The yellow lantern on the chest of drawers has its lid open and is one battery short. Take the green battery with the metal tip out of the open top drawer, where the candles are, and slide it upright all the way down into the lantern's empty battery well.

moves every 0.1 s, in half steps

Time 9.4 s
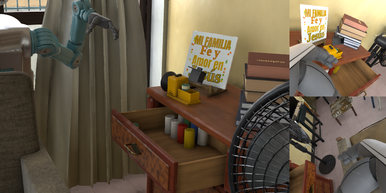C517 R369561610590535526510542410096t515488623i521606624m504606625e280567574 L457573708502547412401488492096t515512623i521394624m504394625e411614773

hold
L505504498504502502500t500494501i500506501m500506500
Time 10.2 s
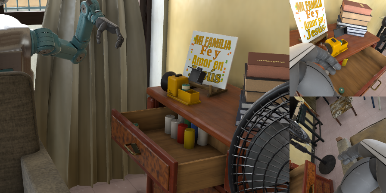C517 R369561610590535526510542410096t515488623i521606624m504606625e280567574 L465583705494567426401486495060t515491624i521416626m504416625e416607774

L536552472536506503500t500486499i500508499m500504499
L537556471536506503500t500498500i500502500m500502500
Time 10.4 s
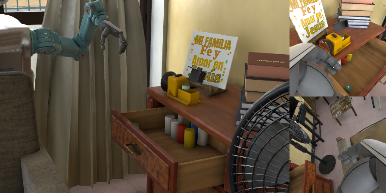C517 R369561610590535526510542410096t515488623i521606624m504606625e280567574 L468589702491576436401485496053t515486624i521418625m504416625e420603775

L536558468537506501500t500492500i500507500m500505500
L534558467537506501500t500504500i500499500m500502500e552466482
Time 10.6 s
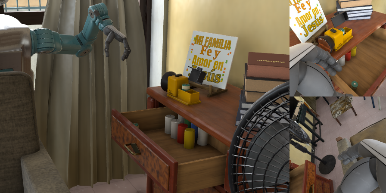C517 R369561610590535526510542410096t515488623i521606624m504606625e280567574 L472596699488584447401484496049t515484624i521421625m504419625e424599774

L533558466538506499500t500503500i500499500e561476470
L535560465538506499500
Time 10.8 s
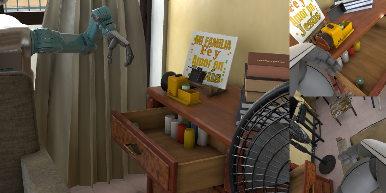C517 R369561610590535526510542410096t515488623i521606624m504606625e280567574 L476602696487591460401484497052t515487624i521419625m504419625e430596771

L533562465538506499500e559472465
L532562464538504499500e563476456
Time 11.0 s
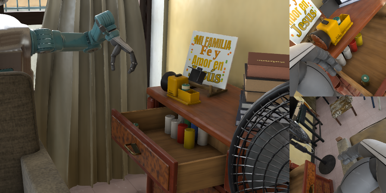C517 R369562610590535526510542410096t515488623i521606624m504606625e280567574 L479609693486595473401484497053t515487624i521419625m504419625e437593768

L532562462538504499500e565482448
Re503502499 L532564462538506499500e564484441
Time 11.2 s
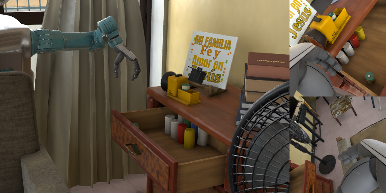C517 R369562610590535526510542410096t515488623i521606624m504606625e280567574 L483616690485598487401484496053t515488624i521419625m504419625e444591763

L531564461538506499500e560480439
Re500502500 L528562462536504498500e556476433
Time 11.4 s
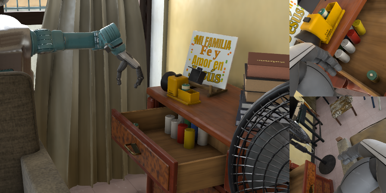C517 R369561610590535526510542410096t515488623i521606624m504606625e280567574 L486623686485599501401485496053t515488624i521419625m504419625e450589756

L526568461538504499500e552476427
L530566458538506499500e549468419
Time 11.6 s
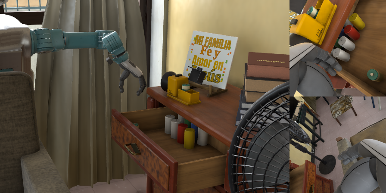C517 R369561610590535526510542410096t515488623i521606624m504606625e281567574 L489630682485598515401485496053t515488624i521419625m504419625e456586748

L526568461538506499500
L524566460536506498500
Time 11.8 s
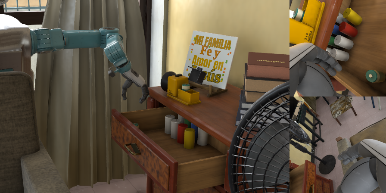C517 R369562610590535526510542410096t515488623i521606624m504606625e281567574 L492637679485594529401486496053t515488624i521419625m504419625e462582739

L520566461533504499500e536462395
L518558464530504500500e526460393
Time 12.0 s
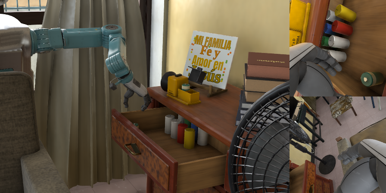C517 R369561610590535526510542410096t515488623i521606624m504606625e281567574 L494644675485590541401486495053t515488624i521419625m504419625e466579727

L516546470525504498500e515468402
L512540479521504498500e507478420
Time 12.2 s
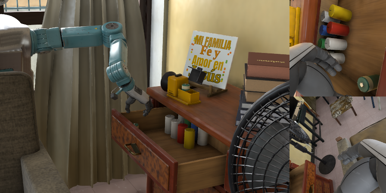C517 R369562610590535526510542410096t515488623i521606624m504606625e281567574 L496649673486586550401487495053t515488624i521419625m504419625e468575717

L507530484515502500500e502484442
L505518489509502500500
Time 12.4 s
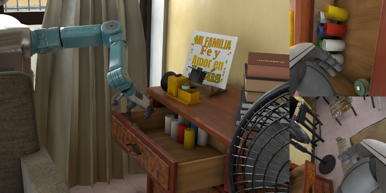C517 R369562610590535526510542410096t515488623i521606624m504606625e281567574 L497651672486583554401487495053t515488624i521419625m504419625e468573710

hold
hold
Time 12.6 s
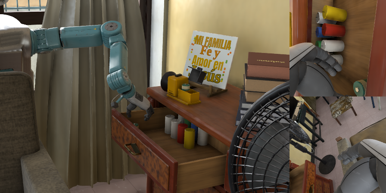C517 R369562610590535526510542410096t515488623i521606624m504606625e281567574 L497652671487582555401487496053t515488624i521419625m504419625e468573707

hold
hold
L500502500
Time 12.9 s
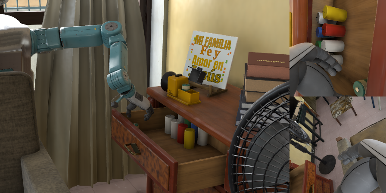C517 R369561610590535526510542410096t515488623i521606624m504606625e281567574 L497652671487583555401487496053t515488624i521419625m504419625e468573708

L498512504e499494497
L497524507e499494493
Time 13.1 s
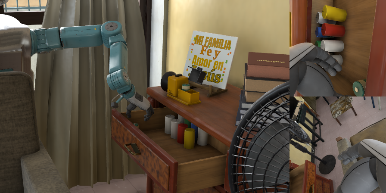C517 R369561610590535526510542410096t515488623i521606624m504606625e281567574 L497653671487583555401487496053t515488624i521419625m504419625e468573707

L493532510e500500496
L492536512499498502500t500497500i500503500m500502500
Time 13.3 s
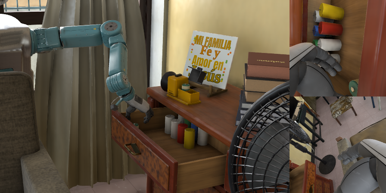C517 R369562610590535526510542410096t515488623i521606624m504606625e281567574 L496656673487583555401487496053t515488624i521419625m504419625e468573706

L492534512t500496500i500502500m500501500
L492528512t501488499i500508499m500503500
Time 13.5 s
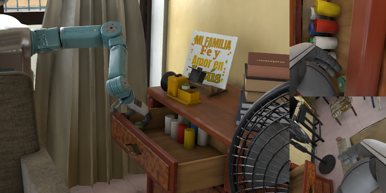C517 R369562610590535526510542410096t515488623i521606624m504606625e281567574 L496660674486583554401486495050t515486624i521421625m504420625e468574706

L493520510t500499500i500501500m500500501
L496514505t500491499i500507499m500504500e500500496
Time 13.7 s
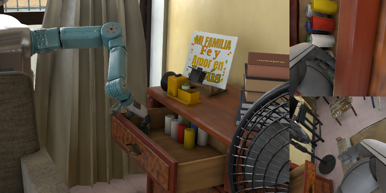C517 R369561610590535526510542410096t515488623i521606624m504606625e281567574 L495662675486583554401486495042t516480624i521424625m504421625e468575706

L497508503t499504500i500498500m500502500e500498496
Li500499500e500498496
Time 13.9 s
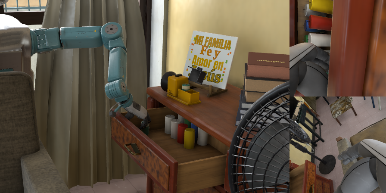C517 R369561610590535526510542410096t515488623i521606624m504606625e281567574 L494663675486583554401486495039t515479624i521426625m504423625e468575706

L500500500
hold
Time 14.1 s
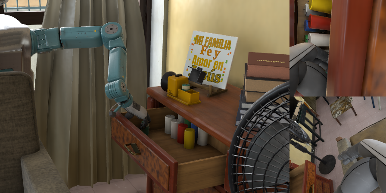C517 R369561610590535526510542410096t515488623i521606624m504606625e281567574 L494663675486583554401486495045t515483624i521423625m504423625e468574706

L503498499t500503500i500497500m500497500
L509496495500502500500t500504500i500495500m500496500
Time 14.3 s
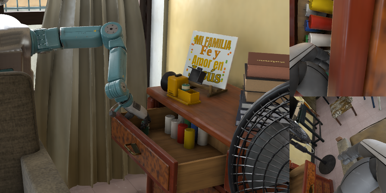C517 R369561610590535526510542410096t515488623i521606624m504606625e281567574 L495663675486583554401486495047t515484624i521422625m504422625e468574706

L516492489
L523488488498502499500
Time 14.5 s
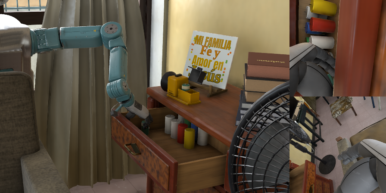C517 R369561610590535526510542410096t515488623i521606624m504606625e281567574 L497662674486583554401486496052t515487624i521419625m504419625e468574705

L529484489498504499500
L538480497
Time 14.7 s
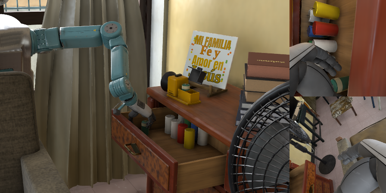C517 R369561610590535526510542410096t515488623i521606624m504606625e281567574 L500660673487583554401486498053t515487624i521419625m504419625e468574705

L542482510500504500500
L531492529
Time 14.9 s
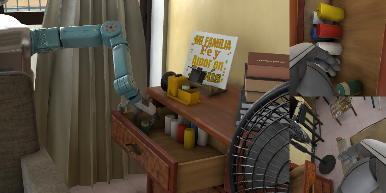C517 R369562610590535526510542410096t515488623i521606624m504606625e281567574 L505658675488583554401486499053t515487624i521418625m504419625e468573706

L516502542497500501500t501497500i500503500m500503500
L506516540t501496500i500502500m500501500
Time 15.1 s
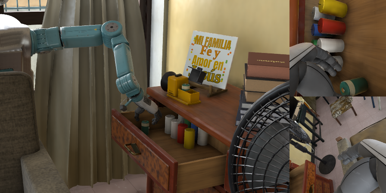C517 R369561610590535526510542410096t515488623i521606624m504606625e281567574 L506659679487584553401486499051t515486624i521420625m504420625e468574711

L502524529t501487499i500508499m500504499
L501522518t500499500i500500501m499500500
